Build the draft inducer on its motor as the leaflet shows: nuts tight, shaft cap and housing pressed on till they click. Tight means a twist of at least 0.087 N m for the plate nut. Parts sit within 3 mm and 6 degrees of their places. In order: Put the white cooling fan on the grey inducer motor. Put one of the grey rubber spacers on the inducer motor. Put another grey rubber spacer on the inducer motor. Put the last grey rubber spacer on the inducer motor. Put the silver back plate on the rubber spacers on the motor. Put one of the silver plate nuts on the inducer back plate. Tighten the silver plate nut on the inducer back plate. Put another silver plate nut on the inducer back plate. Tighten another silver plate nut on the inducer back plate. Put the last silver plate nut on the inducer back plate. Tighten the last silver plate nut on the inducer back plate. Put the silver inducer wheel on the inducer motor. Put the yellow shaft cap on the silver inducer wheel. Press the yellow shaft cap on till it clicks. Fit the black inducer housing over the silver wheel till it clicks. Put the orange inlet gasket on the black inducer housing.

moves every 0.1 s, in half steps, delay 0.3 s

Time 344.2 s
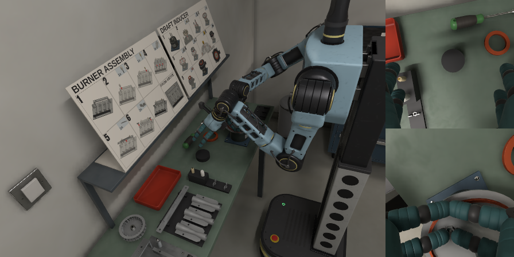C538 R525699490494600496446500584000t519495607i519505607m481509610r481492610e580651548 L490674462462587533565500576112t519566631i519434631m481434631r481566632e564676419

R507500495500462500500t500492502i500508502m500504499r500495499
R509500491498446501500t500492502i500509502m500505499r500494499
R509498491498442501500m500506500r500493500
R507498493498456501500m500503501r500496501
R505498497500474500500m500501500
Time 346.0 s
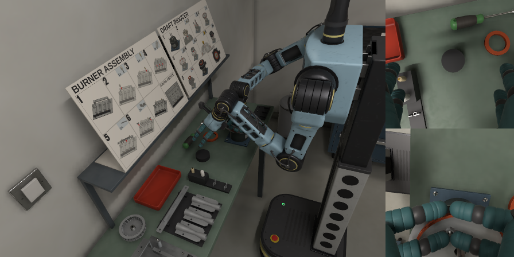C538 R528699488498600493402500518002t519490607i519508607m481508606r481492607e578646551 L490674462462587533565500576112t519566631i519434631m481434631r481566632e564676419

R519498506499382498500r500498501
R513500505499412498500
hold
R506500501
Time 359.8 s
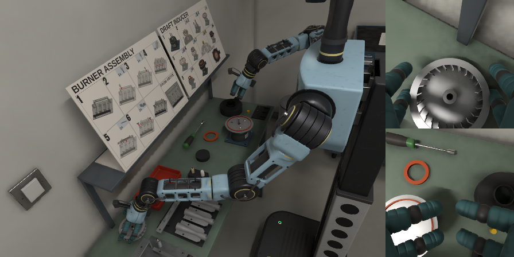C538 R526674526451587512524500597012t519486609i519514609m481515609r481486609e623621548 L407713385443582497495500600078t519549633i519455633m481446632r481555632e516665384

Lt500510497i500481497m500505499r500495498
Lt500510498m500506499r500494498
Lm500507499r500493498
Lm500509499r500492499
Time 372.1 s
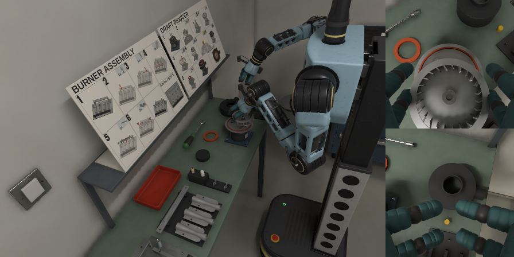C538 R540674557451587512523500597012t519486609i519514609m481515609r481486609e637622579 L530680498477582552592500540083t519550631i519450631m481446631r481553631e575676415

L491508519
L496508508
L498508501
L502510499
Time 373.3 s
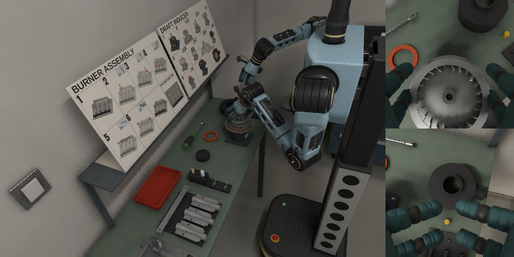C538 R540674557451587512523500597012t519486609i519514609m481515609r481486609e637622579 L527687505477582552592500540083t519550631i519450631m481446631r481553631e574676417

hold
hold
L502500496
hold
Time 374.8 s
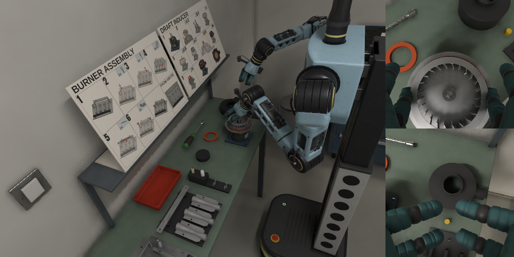C538 R540674557451587512523500597012t519486609i519514609m481515609r481486609e637622579 L527688504477582552591500540112t519566631i519434631m481445636r481555636e575676416

Lm500509501r500491501
Lm500507501r500493500
Lm500505500r500495500
Rt500498503i500502503m500501503r500498503 Lm500503500r500497500
Rt500488514i500513514m500512514r500488514 Lm500501500r500499500
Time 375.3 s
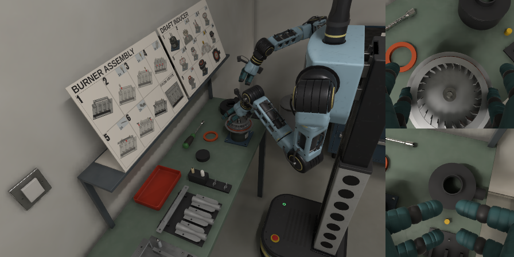C538 R540674557451587512523500597012t519486609i519514609m481515609r481486609e637622579 L527689505477582552591500540112t519566631i519434631m481444635r481556635e575676416

Rt500471522i500532522m500531522r500469522 Lm500499499r500501499
Rt500458519i500545519m500544519r500456519 Lm500497499r500502499
Rt500463509i500540510m500540510r500460510 Lm500495499r500504499
Ri500524503m500524503r500475503 Lm500494498r500505498
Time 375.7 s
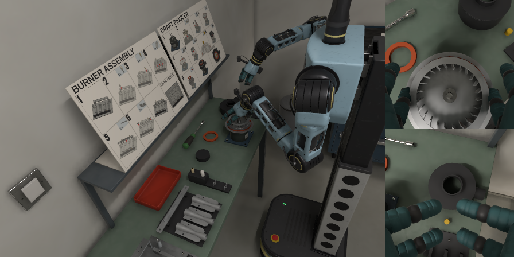C538 R540674557451587512523500597024t519479617i519519617m481520616r481480616e637622579 L527689505477582552591500540112t519566631i519434631m481444634r481557634e575676416

Rt500488499i500513499m500514499r500486499 Lm500493498r500507498
Lm500495498
hold
R500510497499500496500m500501500r500499500 L500488497m500498499
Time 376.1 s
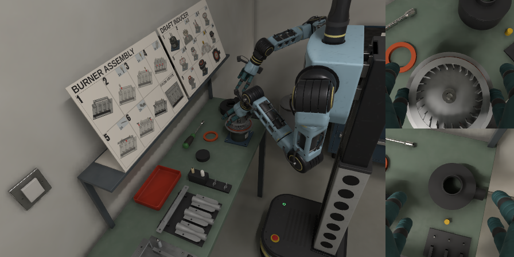C538 R540674557451587512523500597107t518438632i519562632m481561632r481438632e637622579 L527689505477582553591500540112t519566631i519434631m481439633r481561633e575676416

R502528496498502490500 L500466497
R505554494497506485500 L489450484499496498500
R510576490495510482500 L467446460496488498500
R516590489495512482500 L441452434493480497500e473500507
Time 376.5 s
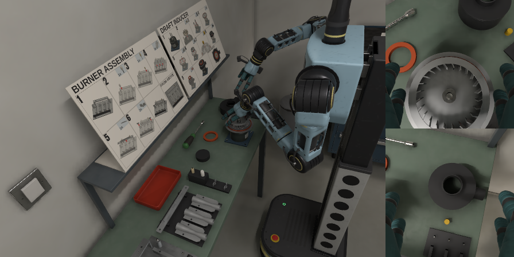C538 R540675557452587511523500597112t518434631i519565631m481566631r481434631e637622579 L527688505477582553591500540112t519566631i519434631m481434631r481565631e575676416

R521592485497514485500 L423464410492474496500e469502497
R525588483498512490500 L411474397492470496500
R523578484499512491500 L406478390491468494500
R521566485498510494500 L408482389492468496500
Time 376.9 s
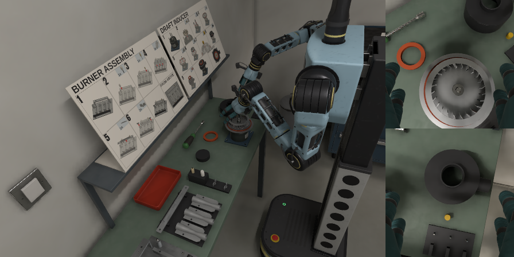C538 R542687556461592511528501596112t518434631i519565631m481566631r481434631e633629578 L521681499475583549589500546112t519566631i519434631m481434631r481565631e572676418

R518556487498510494500 L411482394492468496500
R515544490 L420486402493470497500
R511532492500506497500 L428486411496472498500
R508520494 L439488420497476500500
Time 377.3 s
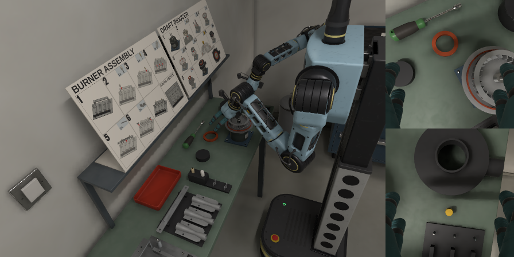C538 R545699554466593512534500594112t518434631i519565631m481566631r481434631e633633577 L507677482470586542580499560112t519566631i519434631m481434631r481565631e567676417

R507512495 L449490431498480501500
L460492443500484503500
R502504496 L468492454500488503500
L477494467501490502500
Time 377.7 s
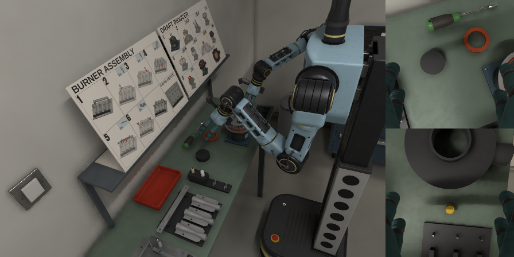C538 R547704553468594513537500593112t518434631i519565631m481566631r481434631e632635576 L496675469466587536571499571112t519566631i519434631m481434631r481565631e563676416

R500500497
hold
hold
hold
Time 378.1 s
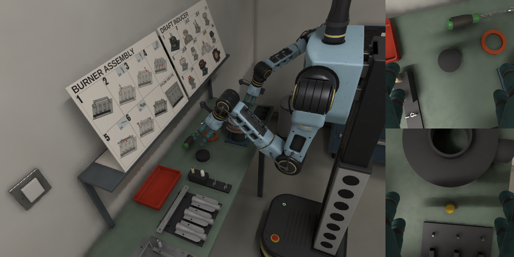C538 R547705553468594513537500593112t518434631i519565631m481566631r481434631e632635576 L490674462463587534566499575112t519566631i519434631m481434631r481565631e562676416

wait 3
R500498497
hold
hold
Rm500501499r500499499
Rm500494502r500506502
hold
Rm500494502
Rm500494502r500506502
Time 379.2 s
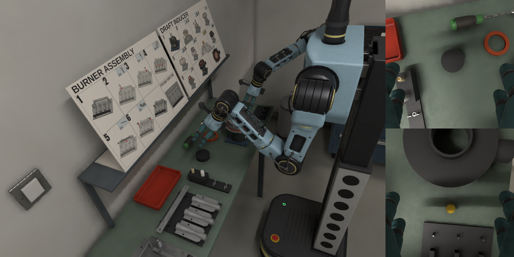C538 R547705553468594513537500593112t518434631i519565631m481566631r481434631e632635576 L490674462462586533565499576112t519566631i519434631m481434631r481565631e562676415

Rm500494502r500506502
Rm500494502r500506502
Rm500494502r500506502
Rm500494502r500506502
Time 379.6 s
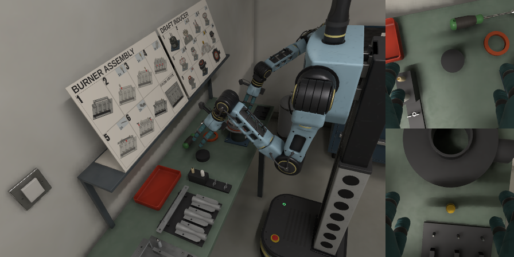C538 R547705553468594513537500593112t518434631i519565631m481558634r481442634e632635576 L490674462462586533565499576112t519566631i519434631m481434631r481565631e562676415

Rm500494501r500506501
Rm500494501r500506501
Rm500494501r500506501
Rm500494501r500506501
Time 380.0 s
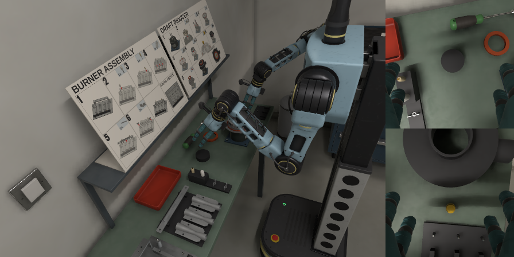C538 R547705553468594513537500593112t518434631i519565631m481552636r481448636e632635576 L490674462462586533565499576112t519566631i519434631m481434631r481565631e562676415

Rm500494501r500506501
R500500497m500492500r500508500
R496508501
R492520503m500495500r500505500
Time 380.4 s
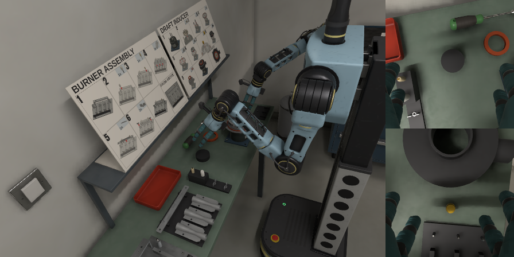C538 R547705553468594513537500593112t518434631i519565631m481545637r481455637e632635576 L490674462462586533565499576112t519566631i519434631m481434631r481565631e562676415

R489528505m500495500r500505500
R489530505m500495499r500505499
R493522500498500501500
R497512500m500496499r500504499
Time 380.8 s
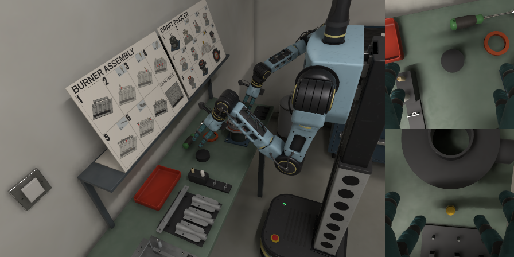C538 R546707553468594513537500593112t518434631i519565631m481539637r481461637e631637575 L490674462462586533565499576112t519566631i519434631m481434631r481565631e562676415

Rm500496499r500504499
Rm500495499r500505499
hold
Rm500496499r500504499
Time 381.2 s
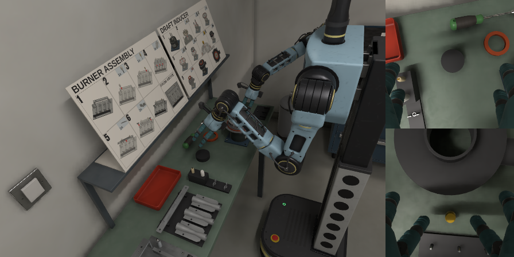C538 R545710554468594512537500593112t518434631i519565631m481534636r481466636e631638575 L490674462462586533565499576112t519566631i519434631m481434631r481565631e562676415

Rm500498499r500501499
Rm500496499r500504499
Rm500496498r500504498
Rr500504498
Rm500497498r500504498
Rm500496498r500504498
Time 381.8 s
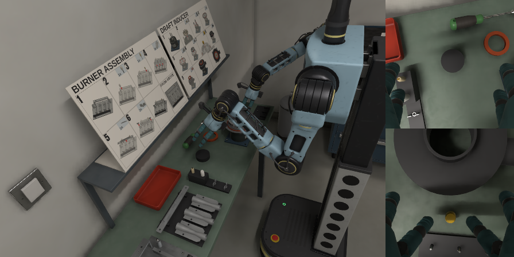C538 R545710554468594512537501593112t518434631i519565631m481528634r481471634e631638575 L490674462462586533565499576112t519566631i519434631m481434631r481565631e562676415

hold
Rm500498499
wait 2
R499508498
R497518500
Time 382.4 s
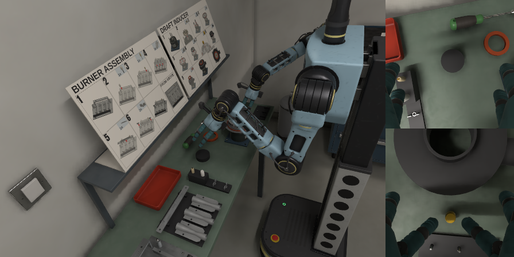C538 R545710554468594512537501593112t518434631i519565631m481523631r481477631e631638575 L490674462462586533565499576112t519566631i519434631m481434631r481565631e562676415

R497524500
R499522498
R502518499
R502514499
hold
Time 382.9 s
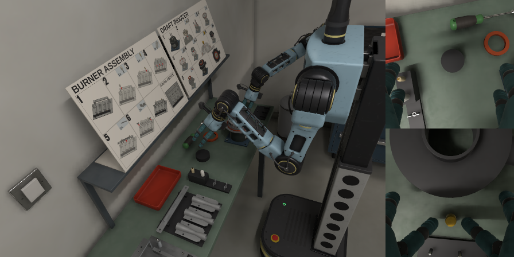C538 R544714554468594512537501593112t518434631i519565631m481523631r481477631e630640574 L490674462462586533565499576112t519566631i519434631m481434631r481565631e562676415

hold
hold
Rm500498501r500502501
hold
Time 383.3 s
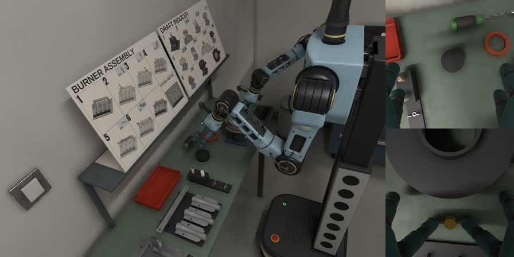C538 R544715554468594512537500593112t518434631i519565631m481523631r481478631e630640574 L490674462462586533565499576112t519566631i519434631m481434631r481565631e562676415

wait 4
Rm500499500
hold
hold
R500500497
R500498497
hold
hold
R502498499
Rr500501500
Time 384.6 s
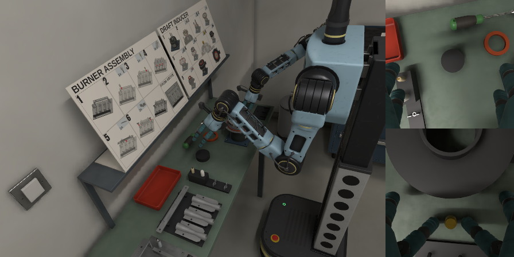C538 R544715554468594512537500593112t518434631i519565631m481522632r481479632e630640574 L490674462462586533565499576112t519566631i519434631m481434631r481565631e562676416

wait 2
Rm500498501r500502501
hold
Rm500498500r500503500
Rm500497500r500504500
Rm500497500r500504499
Rm500497500r500504499
Rm500497500r500504499
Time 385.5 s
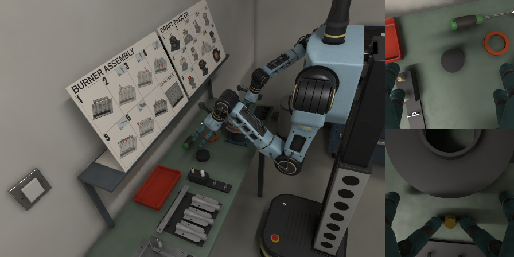C538 R545715554468594512537500593112t518434631i519565631m481520632r481482633e630640574 L490674462462586533565499576112t519566631i519434631m481434631r481565631e562676415

Rm500496500r500504499
hold
Rr500503500
Rr500503500
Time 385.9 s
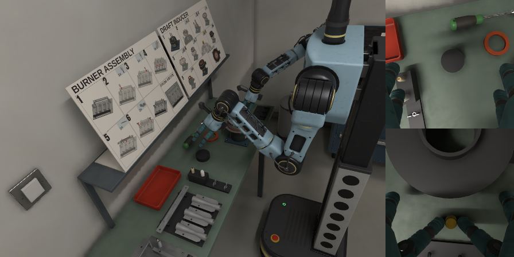C538 R545715554468594512537500593112t518434631i519565631m481517633r481486632e630640574 L490674462462586533565499576112t519566631i519434631m481434631r481565631e562676415

hold
Rr500504499
Rr500505498
R500498497r500506498
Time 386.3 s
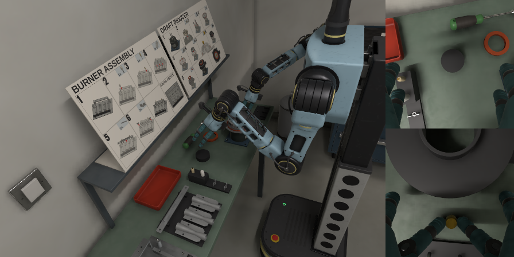C538 R545715554468594512537500593112t518434631i519565631m481517633r481487632e630640574 L490674462462586533565499576112t519566631i519434631m481434631r481565631e562676415

R500494497
R500488497m500498499
R500480500r500506498
R502472499
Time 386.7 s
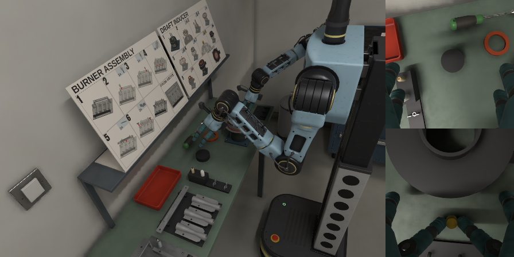C538 R545714554468594512537500593112t518434631i519565631m481517633r481489632e630640574 L490674462462586533565499576112t519566631i519434631m481434631r481565631e562676415

R502468499e499484508
R502468499e499484508
R500476497e497486507
hold
